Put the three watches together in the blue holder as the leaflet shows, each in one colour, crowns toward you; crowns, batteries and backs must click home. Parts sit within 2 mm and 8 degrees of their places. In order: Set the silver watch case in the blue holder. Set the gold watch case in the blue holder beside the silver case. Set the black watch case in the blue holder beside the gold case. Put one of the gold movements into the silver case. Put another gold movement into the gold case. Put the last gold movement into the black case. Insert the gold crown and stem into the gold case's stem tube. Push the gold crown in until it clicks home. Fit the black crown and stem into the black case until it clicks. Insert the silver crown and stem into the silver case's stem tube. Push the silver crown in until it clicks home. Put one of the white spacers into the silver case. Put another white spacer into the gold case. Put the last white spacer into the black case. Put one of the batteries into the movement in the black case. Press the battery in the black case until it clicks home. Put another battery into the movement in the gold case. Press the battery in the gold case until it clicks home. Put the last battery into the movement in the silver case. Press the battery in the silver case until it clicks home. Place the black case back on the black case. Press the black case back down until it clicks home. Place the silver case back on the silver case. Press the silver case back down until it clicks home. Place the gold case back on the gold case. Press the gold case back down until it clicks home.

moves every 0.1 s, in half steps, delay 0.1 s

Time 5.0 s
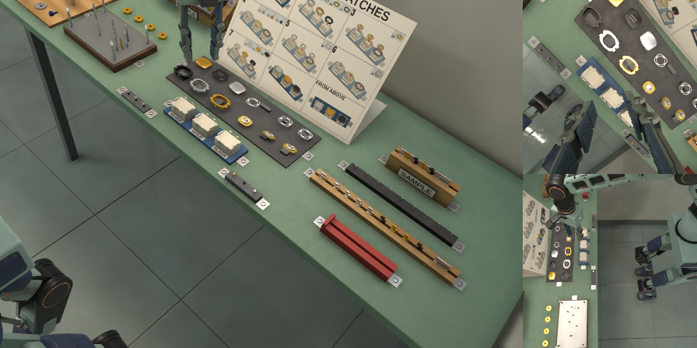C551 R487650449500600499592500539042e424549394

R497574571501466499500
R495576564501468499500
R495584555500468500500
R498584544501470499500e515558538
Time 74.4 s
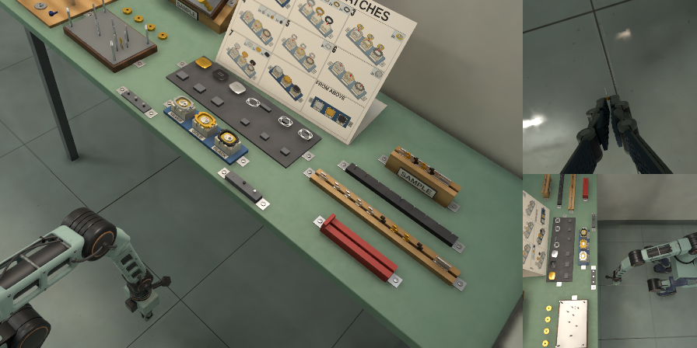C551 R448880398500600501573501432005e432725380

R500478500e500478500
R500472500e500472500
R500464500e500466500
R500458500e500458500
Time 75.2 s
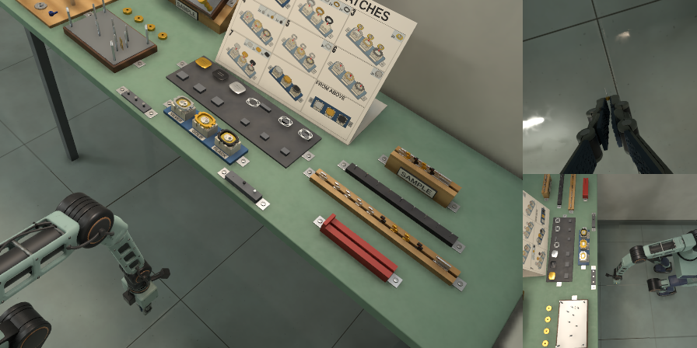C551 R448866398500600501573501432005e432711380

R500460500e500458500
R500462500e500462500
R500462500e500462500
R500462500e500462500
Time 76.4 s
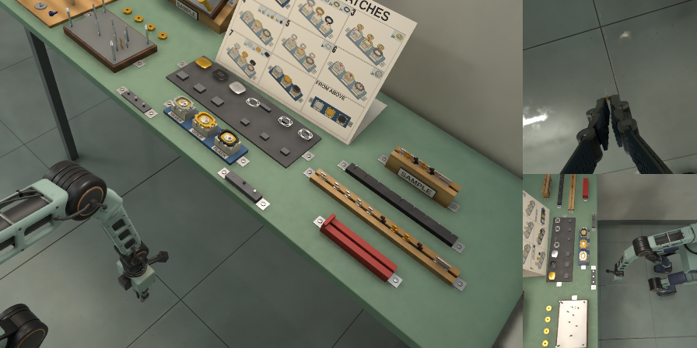C551 R448840398499600501573501432005e432685380

R500468500e499468499
R500462500e499462499
R500456500e500456500
R500458500e500458500
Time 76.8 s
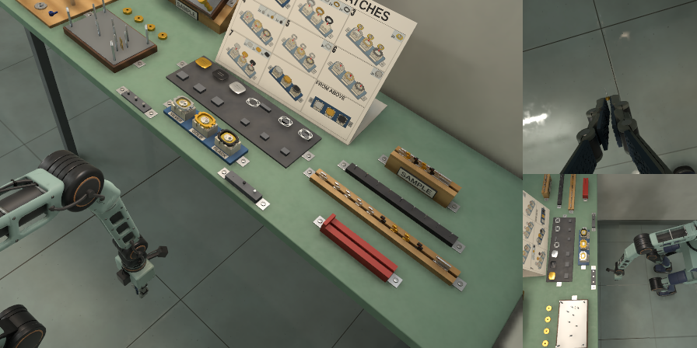C551 R448832398499600501573501432005e432678380

R500460500e500460500
R500462500e500462500
R500462500e500462500
R500460500e500460500
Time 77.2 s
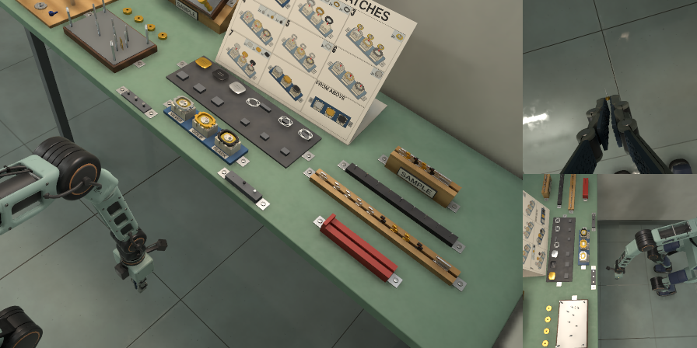C551 R448822398500600501573501432005e432667380

R500458500e500458500
R500458500e500458500
R500460500e500460500
R500462500e500462500
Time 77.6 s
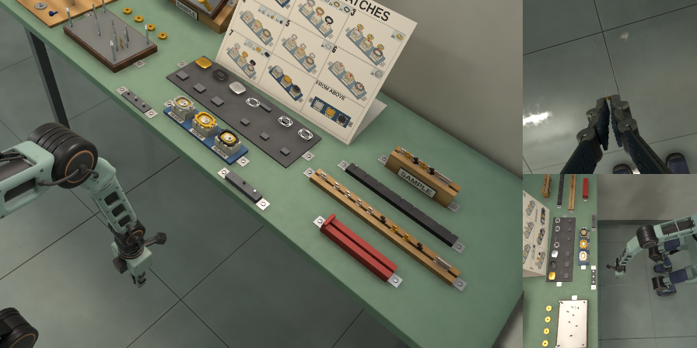C551 R448814398500600501573501432005e432660380

R500464500e500464500
R500464500e500464500
R500464500e500464500
R500464500e500466500
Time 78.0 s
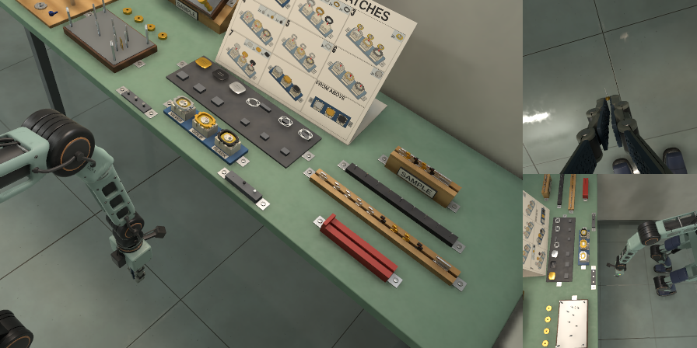C551 R448805398500600501573501432005e432650380

R500462500e500462500
R500464500e500464500
R500468500e499468499
R500474500e497476497
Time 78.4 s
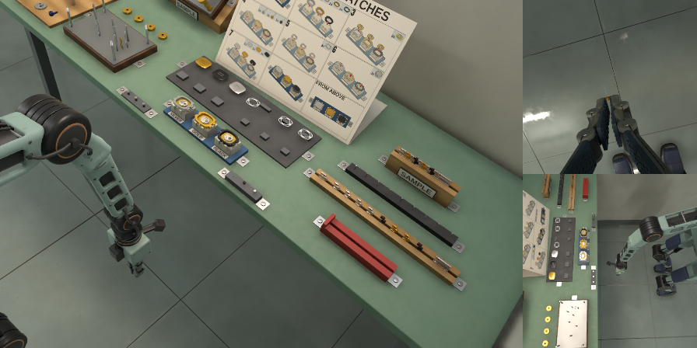C551 R448798398500600501573501432005e432644380

R500482500
R499490499e500490500
hold
hold
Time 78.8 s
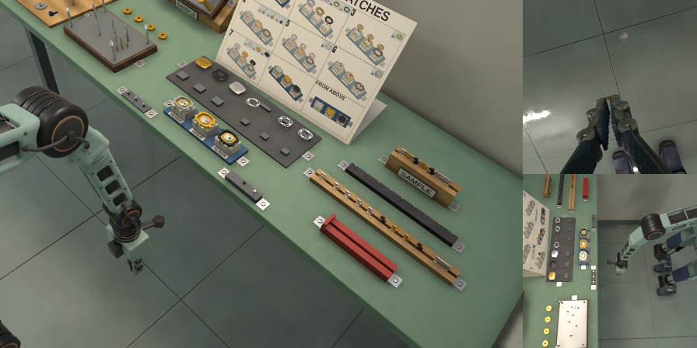C551 R447794398499600500573501432005e432640380

hold
R501478501
R503454500
R501426499
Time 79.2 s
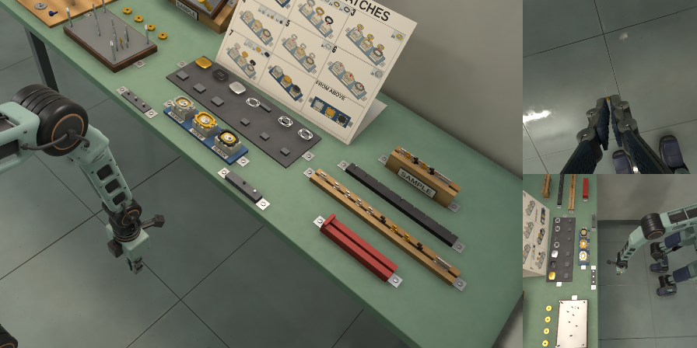C551 R448791399500600501573501432005e433635381

R499406499
R501396501
R501394501
R503394500
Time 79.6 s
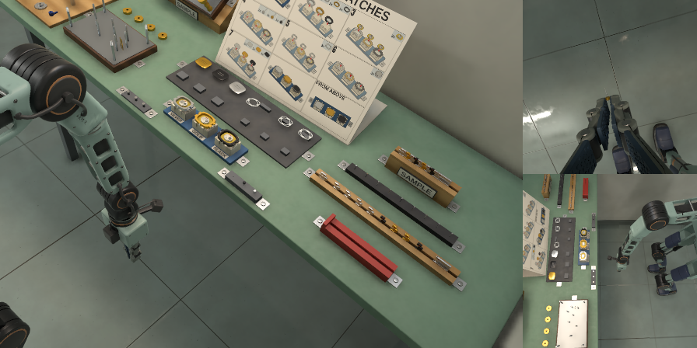C551 R448771398500600501573501432005e434613382

R501396499
R501394501500502500500
R503396503
R506398503
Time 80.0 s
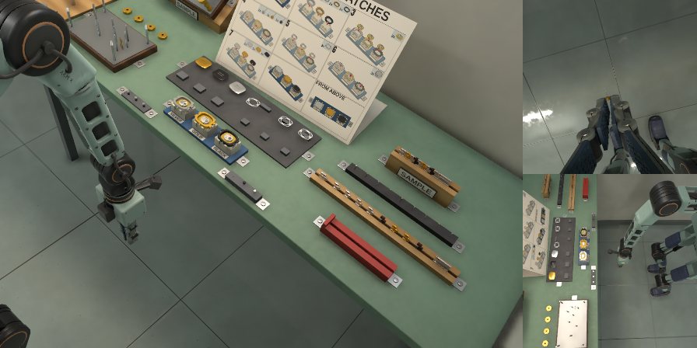C551 R448748398500600502573501432005e432591379

R507398504
R508396506
R508394506
R511396506500500500500
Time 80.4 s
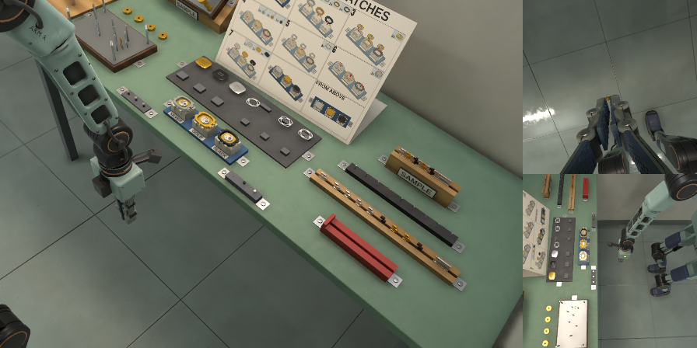C551 R450728399500600502573501432005e428577374

R513400507
R517398511500502500500
R520400514
R528402520
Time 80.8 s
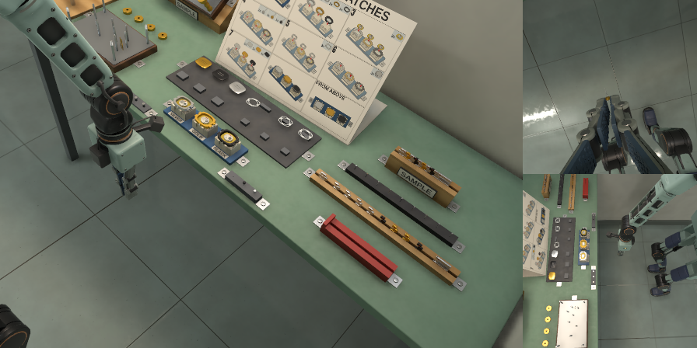C551 R452705401501600502573501431005e421560366

R537406526500500500500
R551418537501500499500
R561438547
R569468558501502499500
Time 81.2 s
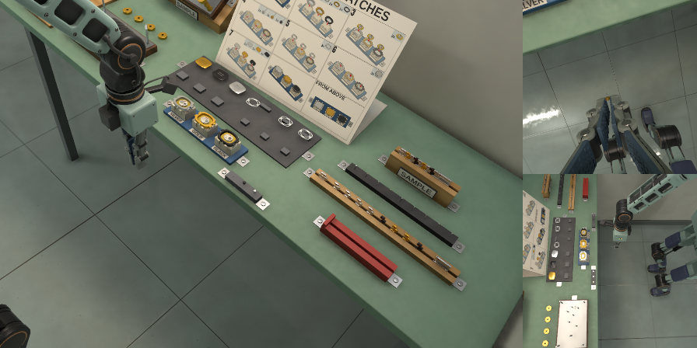C551 R460685406501600503572501431005e417552360

R575490567
R565508560
R548516546
R534516531503500497500
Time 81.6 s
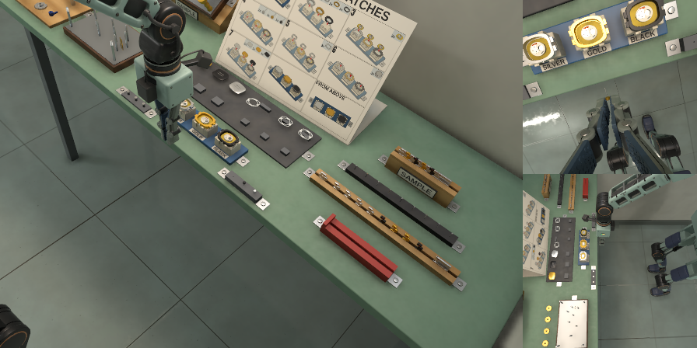C551 R475681419501600503572501430005e424561365

R522512523
R513506513
R507504507
R504502504
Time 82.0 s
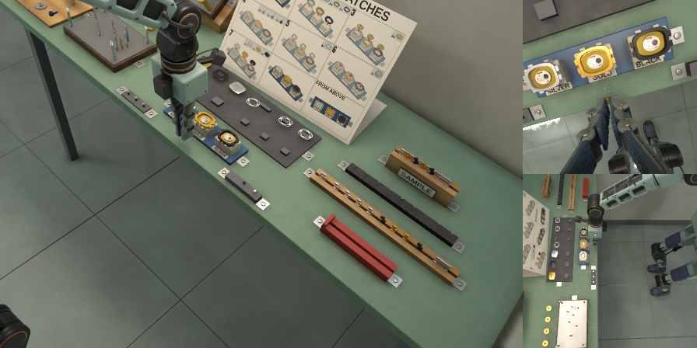C551 R480684424502600503572501430005e427567368

hold
hold
hold
R500500503
R501502507
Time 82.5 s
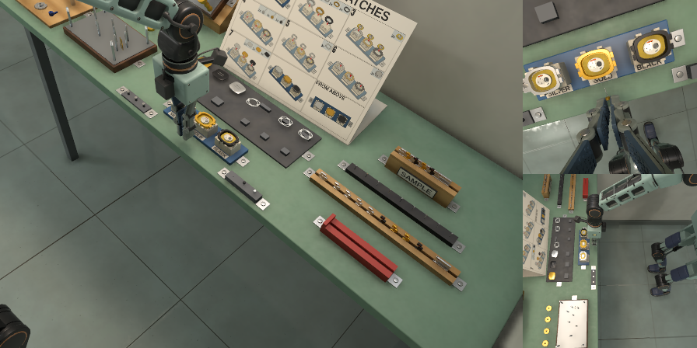C551 R481684424503600504572501430005e427567368

R504502510
R506502509
R507500507
R507498507
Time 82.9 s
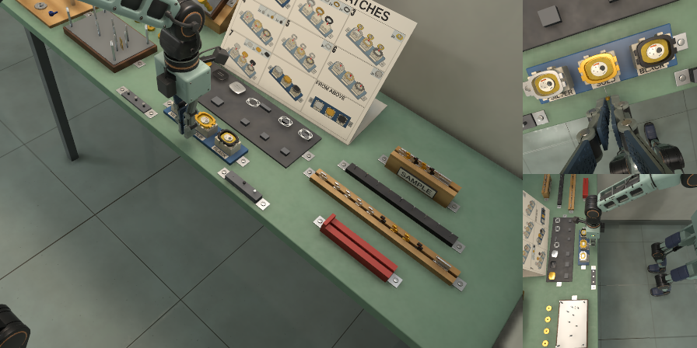C551 R482684426503600504572501430005e428569369

R507498507
R506500506
R506502506
R506500506
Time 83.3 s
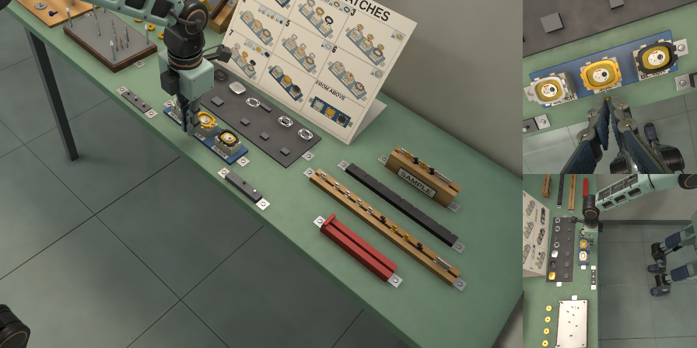C551 R483684427503600504572501430005e428570370

R507500507
R506500506
R506500506
R504500504
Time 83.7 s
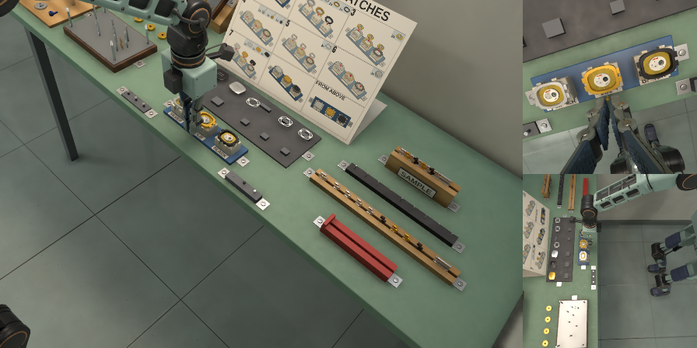C551 R484684429503600504572501430005e429572370

R503500503
R503500503
hold
hold
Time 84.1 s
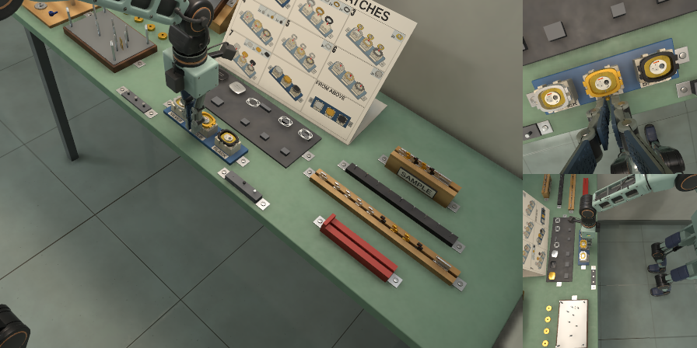C551 R485684429502600504572501430005e430573371

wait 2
R501500501500500497510
R501500501500500497507
R503500503500500500500
hold
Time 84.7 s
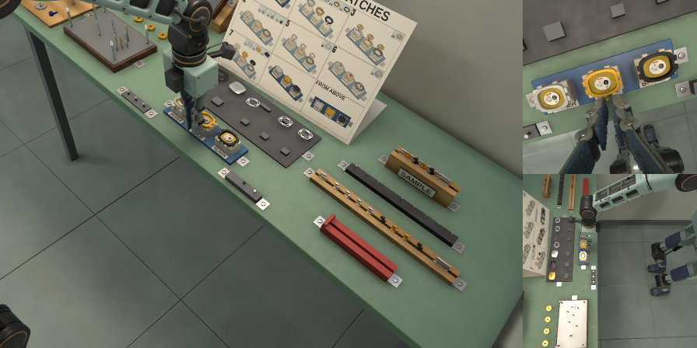C551 R485684429503600503572500430013e429573371

R500500500
R497502497499496501500
R493502493496494504500
R493502493496496504500
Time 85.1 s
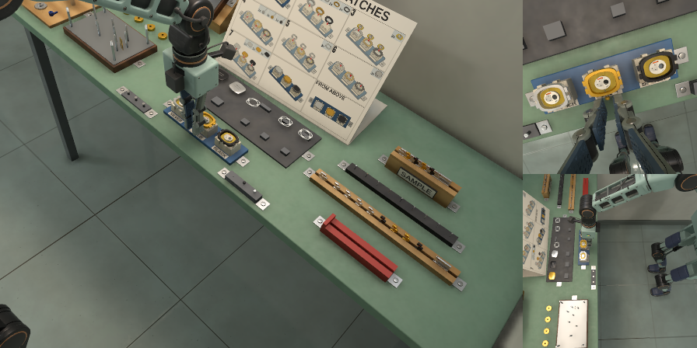C551 R484684429502600502573500432013e430573371

R496500496497498503500
hold
hold
R500500500500500500487
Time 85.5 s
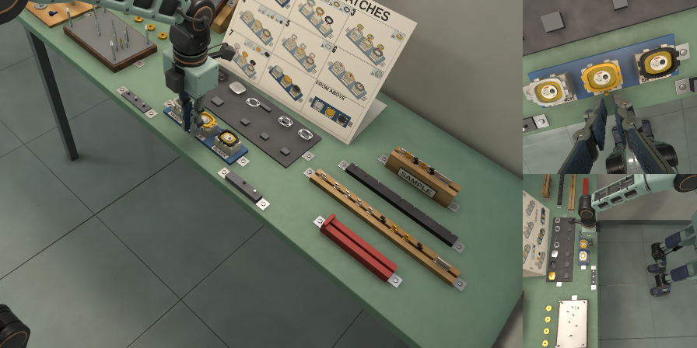C551 R483684428500600500574500433013e430574371

hold
hold
hold
R501500501
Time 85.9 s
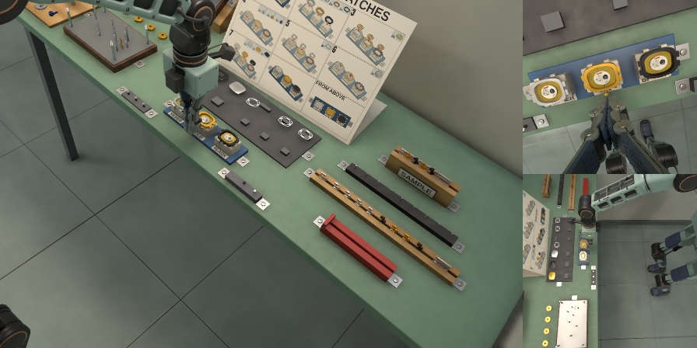C551 R483684428500600500574500433000e430574371

R503500503
R506500506
R506500506
R504500504
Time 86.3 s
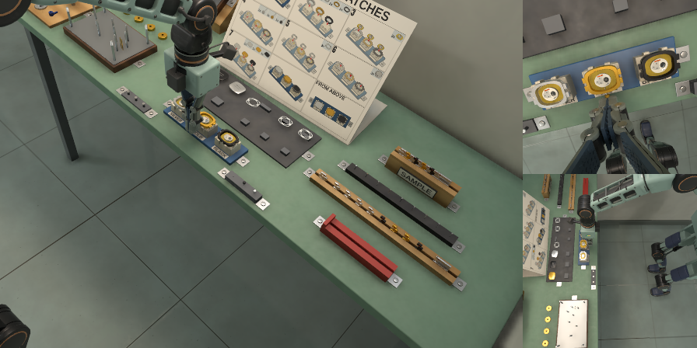C551 R484684429500600500574500433000e431575371

hold
R501500501
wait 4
R501500501
hold
R503502503
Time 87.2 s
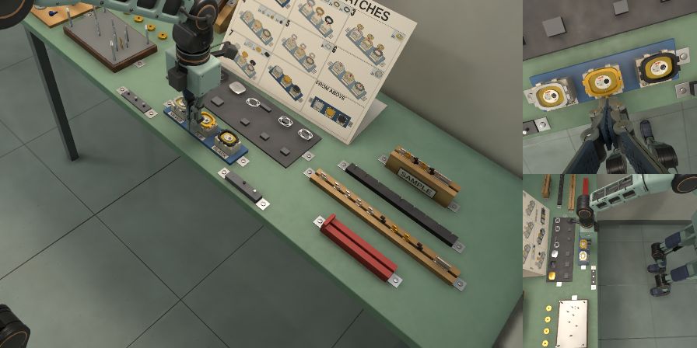C551 R485684429500600500574500433000e431575372

hold
hold
R497500497
R494500494
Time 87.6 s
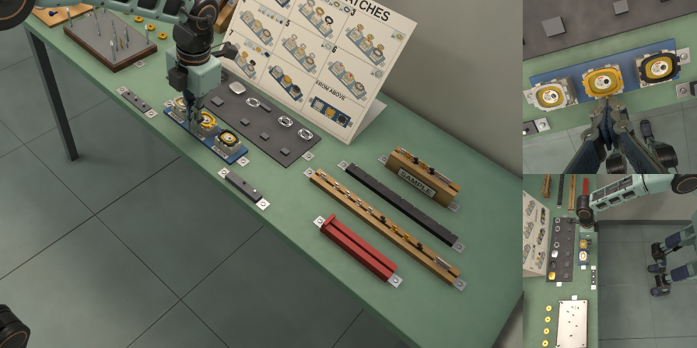C551 R485684429500600500574500433000e431575371

R493500493
R494500494
hold
hold
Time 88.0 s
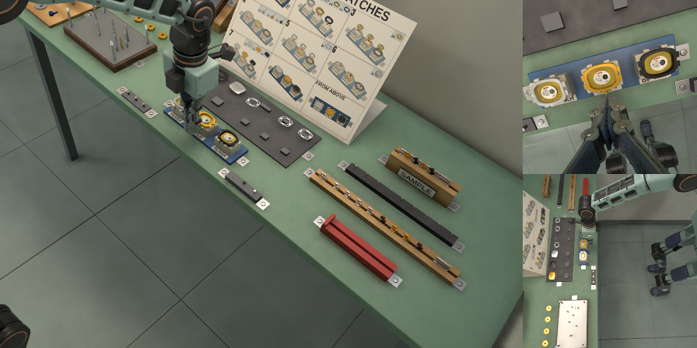C551 R483684428500600501574500433000e430574371

hold
R500484500
R503468497500500500515
R516462485
R534470466499500501500
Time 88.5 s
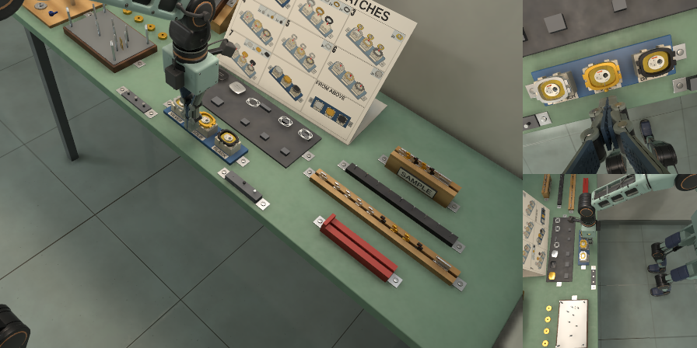C551 R484680428500600501574500433005e430571369

R554480449497500503500
R567490437497502503500e531504478
R570500431497502503500
R570506431
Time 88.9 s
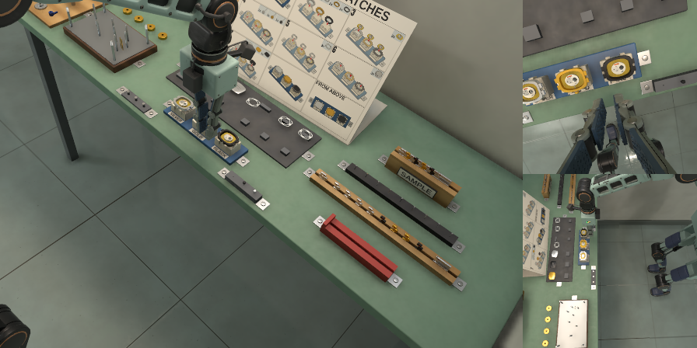C551 R494676418499600499574500432015e434571365

R570516431499500501500
R567524434497500503500
R551528449
R536528465
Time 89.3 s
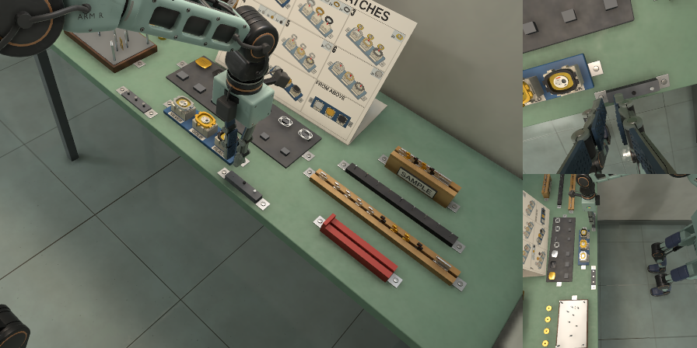C551 R509679403497600498574501432015e444576360

R518522485499500499500
R509516494
hold
hold
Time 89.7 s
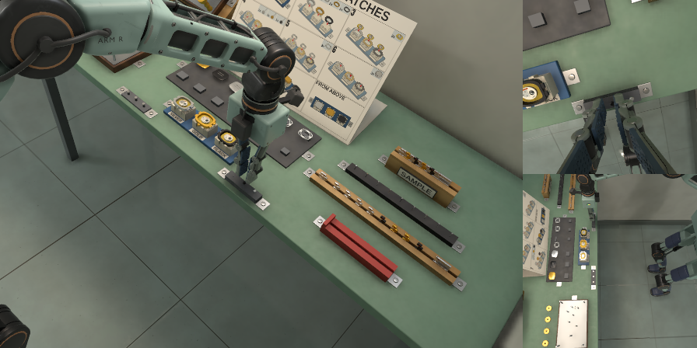C551 R514684398497600497574500432015e448580358

hold
hold
R501508501
R501516501
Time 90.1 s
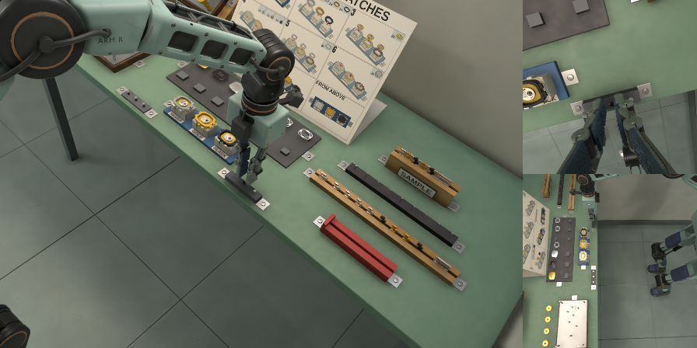C551 R515685398497600497573500432015e448580359

R501518501
R501512501
hold
R500502500
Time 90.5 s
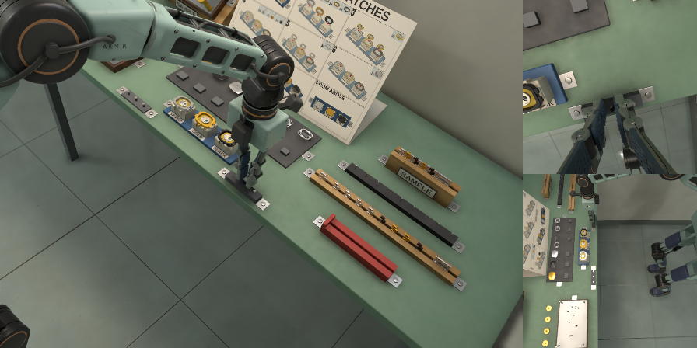C551 R515687398497600497573500432015e448582359

R500500500500500500485
hold
hold
hold
